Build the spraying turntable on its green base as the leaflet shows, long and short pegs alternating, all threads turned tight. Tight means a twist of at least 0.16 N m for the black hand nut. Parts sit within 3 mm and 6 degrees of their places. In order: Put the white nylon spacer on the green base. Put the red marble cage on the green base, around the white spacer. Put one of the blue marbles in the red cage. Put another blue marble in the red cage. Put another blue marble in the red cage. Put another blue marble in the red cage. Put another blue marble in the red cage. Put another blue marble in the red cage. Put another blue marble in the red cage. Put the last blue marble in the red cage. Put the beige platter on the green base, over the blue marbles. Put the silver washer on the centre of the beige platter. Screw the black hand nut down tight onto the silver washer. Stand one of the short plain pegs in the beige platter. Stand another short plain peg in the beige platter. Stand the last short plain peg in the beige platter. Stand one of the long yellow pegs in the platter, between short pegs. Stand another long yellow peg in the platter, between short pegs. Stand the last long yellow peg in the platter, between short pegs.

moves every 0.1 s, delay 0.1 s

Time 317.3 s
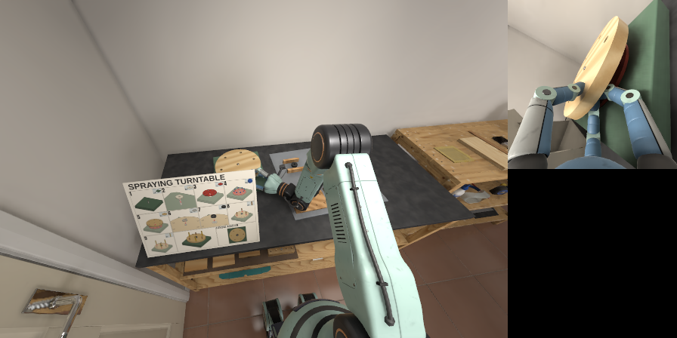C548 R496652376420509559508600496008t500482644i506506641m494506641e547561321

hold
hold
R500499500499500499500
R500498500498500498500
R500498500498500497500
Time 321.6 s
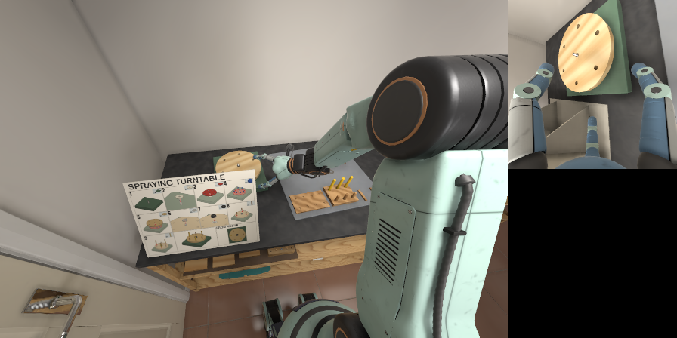C548 R510634366440567544554574460136t500425649i566538649m434538649e548520288

hold
hold
Rt500501500
R500497500
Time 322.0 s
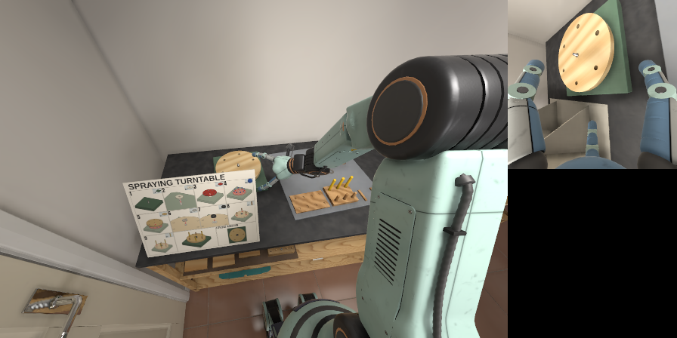C548 R510634366440567544554574460142t500417646i570541647m429541647e548520288

R500491500
R505487501501498497500t500513500i490494500m510494500
R513487504503493493500
R522491508505489489500t500511499i491495499m509495499
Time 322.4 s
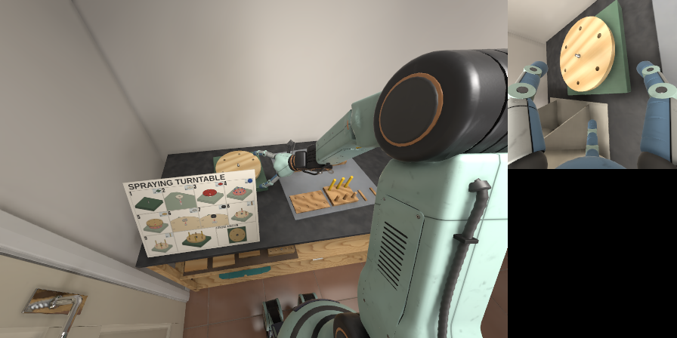C548 R511630367441568544557573462134t500426647i565537648m435537648e548519286

R529496510507486485500t500507500i492495499m508495499
R534499511507483483500t500505500i491495499m509495499
R534500511507482483500t500505500i490494500m510494500
R534500511506481483500t500505500i489494500m511494500
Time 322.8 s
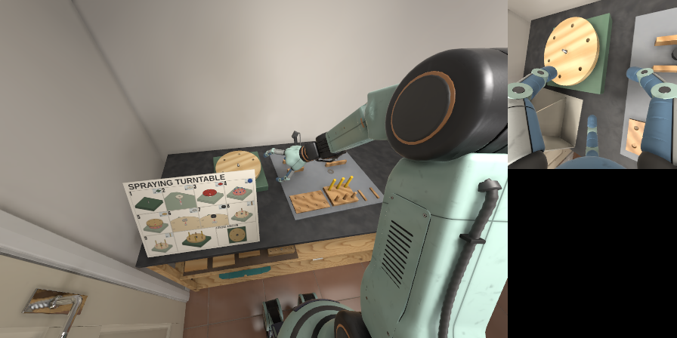C548 R524629371448576538578561485110t500435647i554531646m446531646e551518285

R534499511506481483500t500507500i489494500m511494500
R535499512506481484500t500508500i489494500m511494500
R534499512505480484500t500508500i489494496m511494496
R534499511504479485500t500508500i490494492m510494492
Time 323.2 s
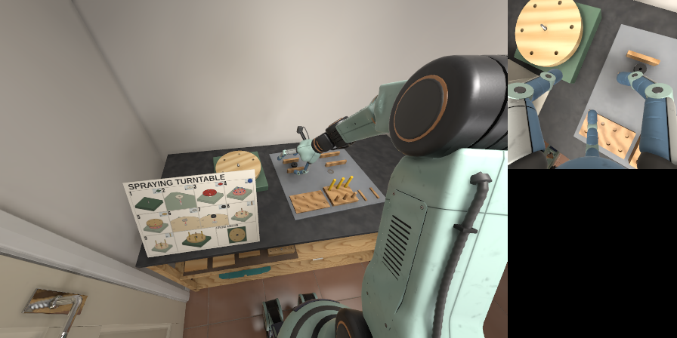C548 R540629376457585532590540516085t500444647i541524646m459524646e555520288

R533499511503479486500t500508500i488493487m512493487
R534500512503479485500t500510499i490494490m510494490
R534500512503479486500t500512493i496498494m504498494
R534500511502478487500t500512490i497498498m503498498
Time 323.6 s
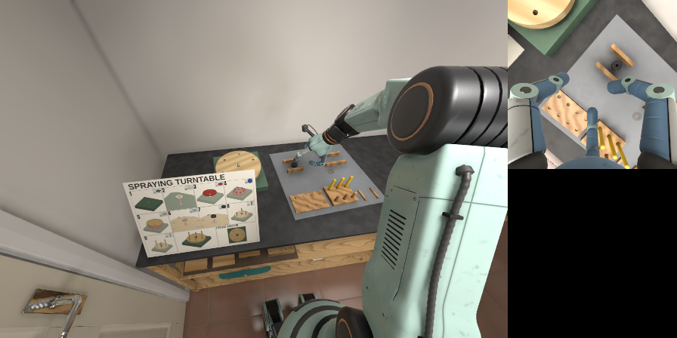C548 R555628381467591524587519547056t500455646i527515634m473516634e558524292

R534500511501478487500t500512488
R534499512500478487500t500510494i497498499m503498499
R534499512500477488500t500509499i488493494m512493494
R533500511499477489500t500497502i500501500m500501500
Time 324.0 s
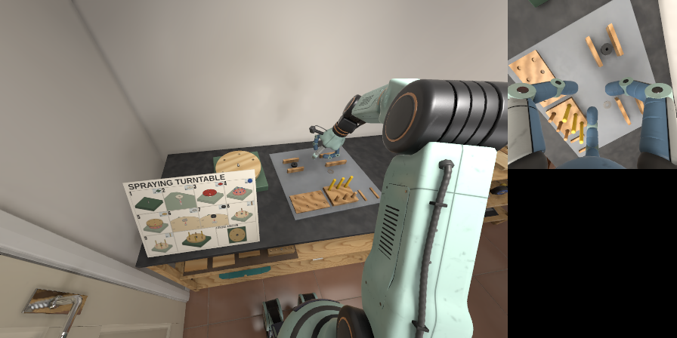C548 R570628385478596516567503574042t500470634i524514632m476514632e563530298

R533500511498477489500t500499498i503502501m497502501
R534502512498477489500t500499497i505503502m495503502
R534506512498477490500i503501501m497501501
R532513511497478491500t500501499
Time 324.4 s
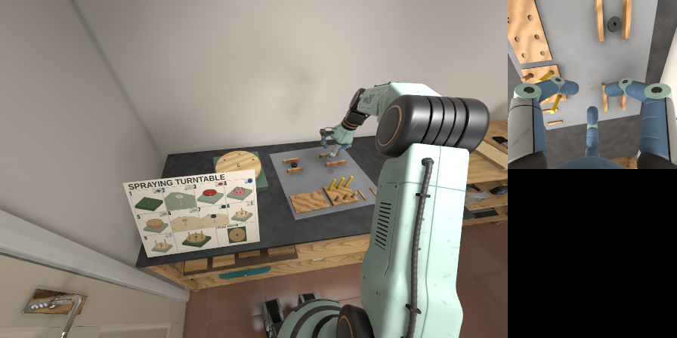C548 R585629390489599508537497593041t500470633i524514632m476514632e567538305

R530521510496479492500
R524529508497483493500
R517534506498488495500
R510536504499492497500
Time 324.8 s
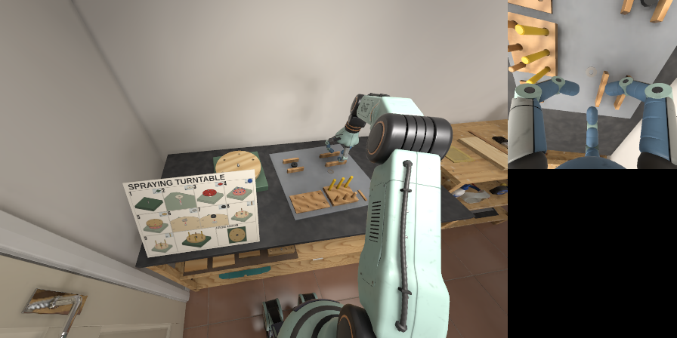C548 R597639394498600501509499600042t500471633i525514632m475514632e572551313

R506536503500496498500
R503531501
R501522500500500500500
R500512500
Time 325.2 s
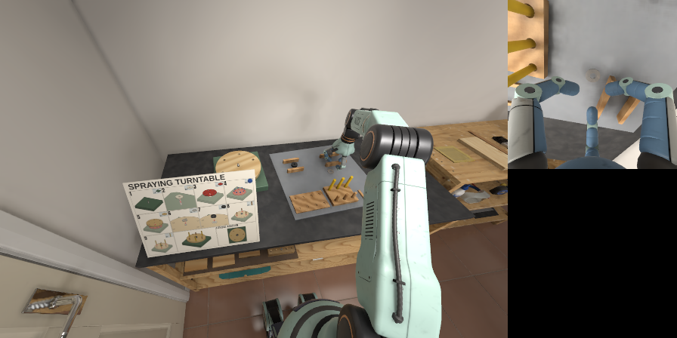C548 R600654395500600500503500600042t500471633i525514632m475514632e574559317

hold
hold
hold
hold
hold
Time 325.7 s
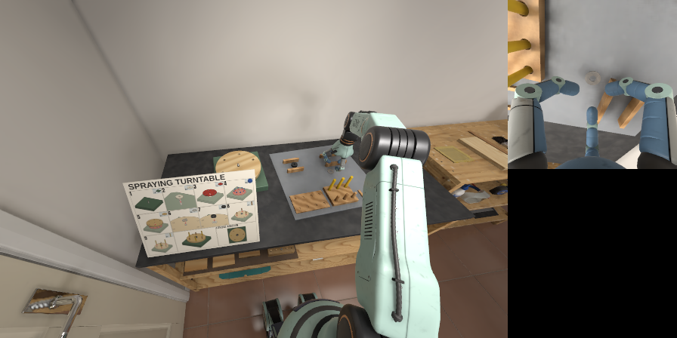C548 R600656395500600500503500600042t500471633i525514632m475514632e574561318

R499505500
R499510500
R499517500
R499523500
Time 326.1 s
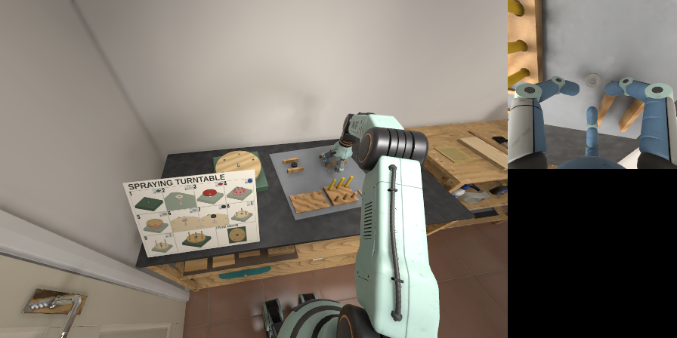C548 R600659395500600500503500600042t500471633i525514632m475514632e574562318

R499524500
R500518501
R500513500
R500509500
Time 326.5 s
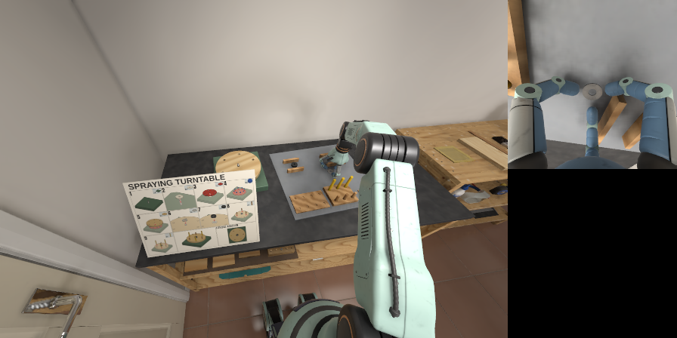C548 R599668395500600500503500600042t500471633i525514632m475514632e575567320

R500505500
hold
R500501500t500505500i496498500m504498500
hold
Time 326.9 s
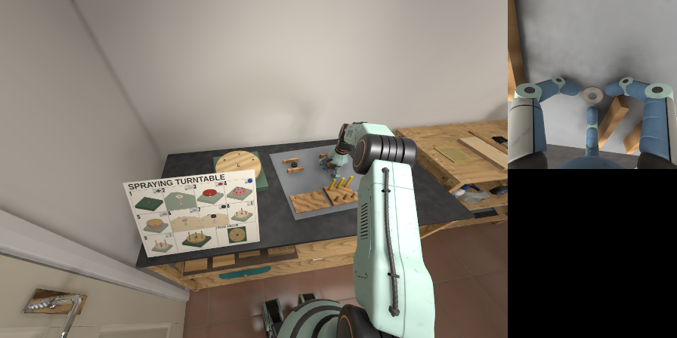C548 R599669395500600500503500600042t500471632i525514632m475514632e575568320

Rt500505500m504498500
Rt500503500i496498500m504498500
Rm504498500
Rt500502500i496498500m504498500
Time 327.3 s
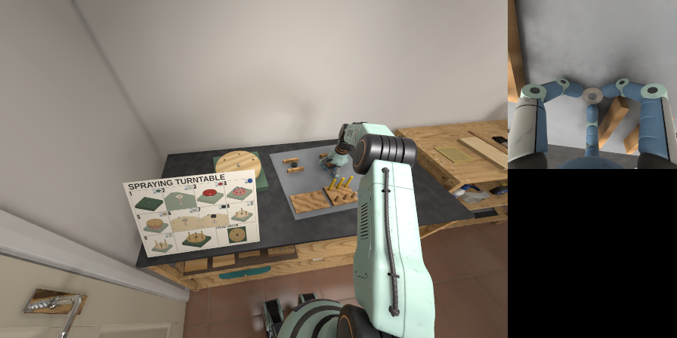C548 R599669395500600500503500600031t500477632i520512632m480512632e575568320

Rt500503500i496498500m504498500
Rt500503501i496498501m504498501
Rt500503501i501500501m499500501
Rt500500499i498499498m502499498
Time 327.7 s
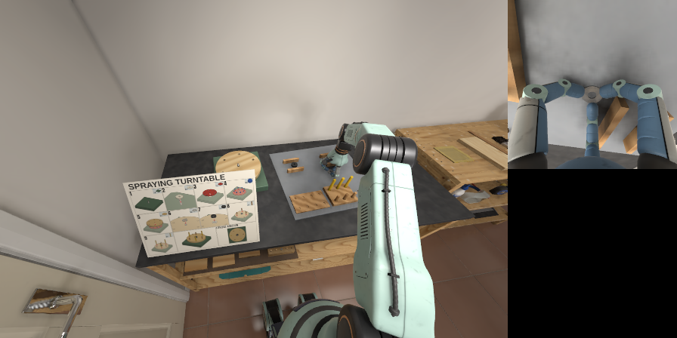C548 R599669395500600500503500600025t500479633i517510633m483510633e575568320

Rt500502497i495497496m505497496
Ri495497497
Rt500502499
Ri495498498m505498498
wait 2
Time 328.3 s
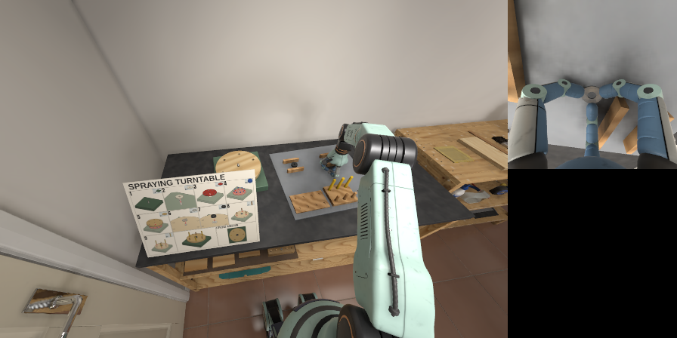C548 R599669395500600500503500600025t500479632i518510632m482510632e575568320

R500497500
R500493500
R500489500
R500486500
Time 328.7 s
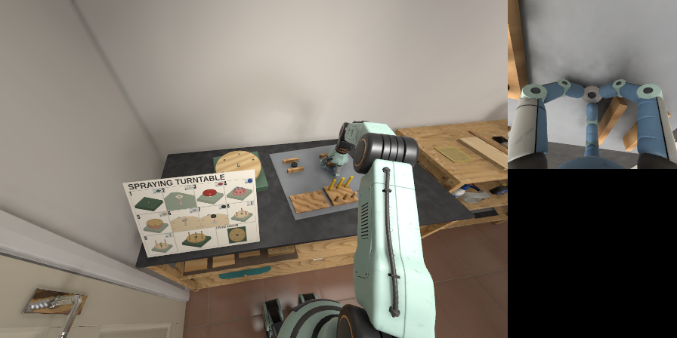C548 R599668395500600500503500600025t500479632i518510632m483510633e575567320

R500475500
R499464500
R495455500
R489452499
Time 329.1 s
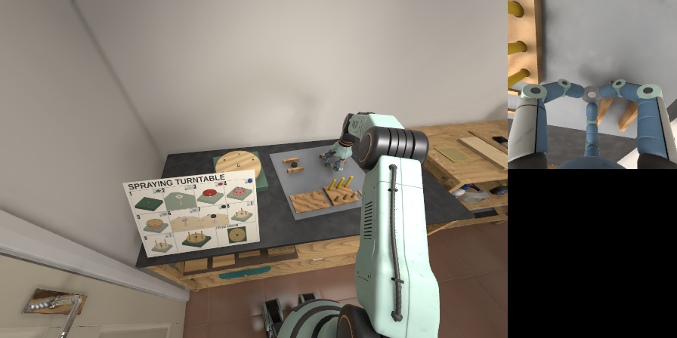C548 R599655395500600500503500600025t500479632i518510632m483510633e574561318

R474459498
R459471498
R450483498
R447492497
